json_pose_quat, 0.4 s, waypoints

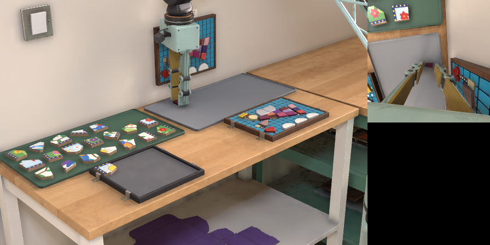R 819 82 33, 3 0 -100, 97 -23 3, 41. Camera -598 1236 723, 71 -58 -39, -64 -76 -2
{"arm": {"position": [0.819, 0.082, 0.033], "rotation": [0.009, 0.784, 0.621, 0.012], "gripper": 0.041}}

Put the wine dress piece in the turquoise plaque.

{"arm": {"gripper": 0.024}}
